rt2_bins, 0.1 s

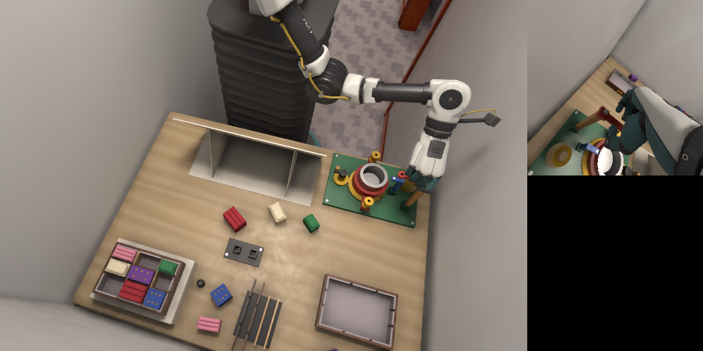R 515 -354 207, 2 -2 -100, 14 -99 2, 16, tips 17 25 106, 17 69 108, 7 43 74, -10 40 66, -22 39 59. Base. Camera 268 -831 953, -17 41 -90, 93 37 -1

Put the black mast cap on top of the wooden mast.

0 126 128 140 128 128 128 212 128 128 128 128 128 128 128 128 128 128 128 128 128 128 128 128 128 128
